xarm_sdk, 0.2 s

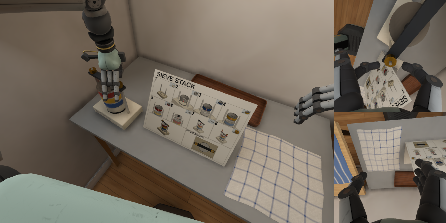R 403 -298 394, 1 0 -100, 24 97 0, 112, tips 0 -65 145, 23 64 147, 0 64 147, -23 64 147. L 544 322 259, 0 -1 -100, 98 18 0, 45, tips 0 34 132, 23 -97 134, 0 -29 130, -23 -101 131. Base. Camera 127 18 690, 59 14 -80, 24 -97 0
right.set_servo_cartesian([403.5, -298.1, 393.6, 179.9, 0.6, 166.0])
right.set_gripper_position(754)
right.move_thumb(0.0, -65.2, 144.8)
right.move_index(23.0, 63.6, 147.2)
right.move_middle(0.0, 64.4, 146.6)
right.move_ring(-23.0, 64.0, 146.6)
left.set_servo_cartesian([543.6, 321.9, 258.8, -179.8, 0.6, 100.1])
left.set_gripper_position(303)
left.move_thumb(0.0, 34.1, 132.5)
left.move_index(23.0, -97.3, 133.8)
left.move_middle(0.0, -28.6, 130.3)
left.move_ring(-23.0, -101.1, 130.6)
base.move(0.0, 0.0, 0.0)

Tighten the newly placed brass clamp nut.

right.set_servo_cartesian([403.3, -298.2, 393.7, 179.9, 0.6, 166.0])
right.set_gripper_position(757)
right.move_thumb(0.0, -65.6, 144.7)
right.move_index(23.0, 64.0, 147.1)
right.move_middle(0.0, 64.3, 146.6)
right.move_ring(-23.0, 64.1, 146.5)
left.set_servo_cartesian([544.0, 321.6, 258.9, -179.8, 0.6, 102.0])
left.set_gripper_position(331)
left.move_thumb(0.0, 34.5, 129.4)
left.move_index(23.0, -103.1, 129.1)
left.move_middle(0.0, -33.0, 130.9)
left.move_ring(-23.0, -102.6, 129.2)
base.move(0.2, 0.1, 0.0)
